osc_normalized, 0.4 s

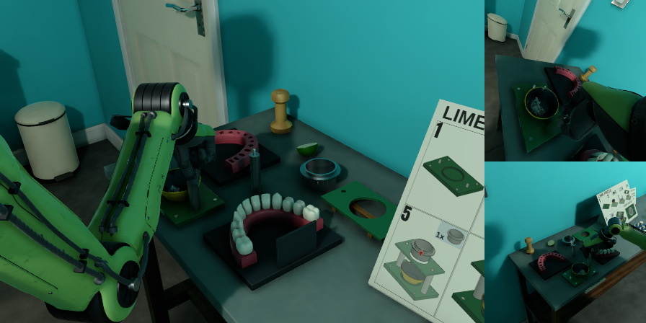R 599 -186 86, 1 -1 -100, 100 -8 1, 3, tips 8 34 123, 16 59 125, 7 44 70, -10 41 61. Base. Camera -161 -483 589, 83 22 -51, 22 -97 -7

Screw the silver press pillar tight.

[-0.001, 0.001, 0.002, 0.000, 0.000, 0.000, 0.73, -0.001, -0.042, 0.005, -0.005, 0.046, 0.005, 0.000, 0.000, 0.000, 0.000, 0.000, 0.000, -0.001, 0.000, 0.002]
